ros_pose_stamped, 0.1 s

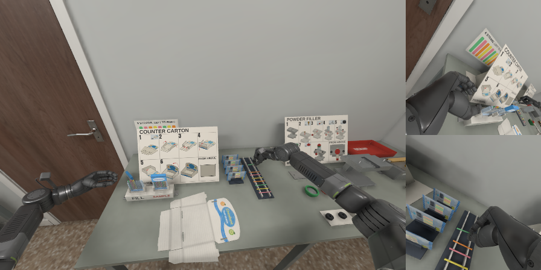R 586 -409 890, 10 19 -98, 99 -11 8, 0, tips 15 39 125, 16 52 126, 7 44 69, -10 41 61, -21 40 55. L 566 316 931, -7 -98 -18, -99 5 14, 30, tips 15 -24 125, 21 -69 126, 4 -69 125, -12 -70 122, -27 -72 109. Base. Camera 91 -16 1438, 83 -15 -54, -18 -98 0
right_pose: {position: {x: 0.5860, y: -0.4085, z: 0.8903}, orientation: {x: -0.738, y: -0.666, z: -0.100, w: 0.037}}
right_gripper: {position: 0.0000}
right_thumb: {thumb_x: 0.0148, thumb_y: 0.0385, thumb_z: 0.1252}
right_index: {index_x: 0.0164, index_y: 0.0523, index_z: 0.1258}
right_middle: {middle_x: 0.0066, middle_y: 0.0440, middle_z: 0.0687}
right_ring: {ring_x: -0.0099, ring_y: 0.0407, ring_z: 0.0610}
right_little: {little_x: -0.0214, little_y: 0.0401, little_z: 0.0553}
left_pose: {position: {x: 0.5661, y: 0.3162, z: 0.9313}, orientation: {x: 0.562, y: -0.524, z: 0.401, w: 0.499}}
left_gripper: {position: 0.0299}
left_thumb: {thumb_x: 0.0151, thumb_y: -0.0245, thumb_z: 0.1245}
left_index: {index_x: 0.0209, index_y: -0.0694, index_z: 0.1255}
left_middle: {middle_x: 0.0041, middle_y: -0.0693, middle_z: 0.1254}
left_ring: {ring_x: -0.0124, ring_y: -0.0702, ring_z: 0.1216}
left_little: {little_x: -0.0275, little_y: -0.0720, little_z: 0.1094}
base: {forward: 0.0000, left: 0.0000, turn_left: 0.000}

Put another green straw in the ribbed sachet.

right_pose: {position: {x: 0.5761, y: -0.3826, z: 0.9363}, orientation: {x: -0.692, y: -0.710, z: -0.126, w: -0.017}}
right_thumb: {thumb_x: 0.0158, thumb_y: 0.0461, thumb_z: 0.1232}
right_index: {index_x: 0.0173, index_y: 0.0460, index_z: 0.1243}
right_middle: {middle_x: 0.0066, middle_y: 0.0440, middle_z: 0.0694}
right_ring: {ring_x: -0.0101, ring_y: 0.0400, ring_z: 0.0615}
right_little: {little_x: -0.0211, little_y: 0.0402, little_z: 0.0554}
left_pose: {position: {x: 0.5660, y: 0.3163, z: 0.9313}, orientation: {x: 0.562, y: -0.524, z: 0.401, w: 0.499}}
left_gripper: {position: 0.0294}
left_thumb: {thumb_x: 0.0153, thumb_y: -0.0246, thumb_z: 0.1245}
left_index: {index_x: 0.0209, index_y: -0.0688, index_z: 0.1257}
left_middle: {middle_x: 0.0041, middle_y: -0.0692, middle_z: 0.1254}
left_ring: {ring_x: -0.0124, ring_y: -0.0701, ring_z: 0.1217}
left_little: {little_x: -0.0274, little_y: -0.0714, little_z: 0.1094}
base: {forward: 0.0000, left: 0.0002, turn_left: 0.000}
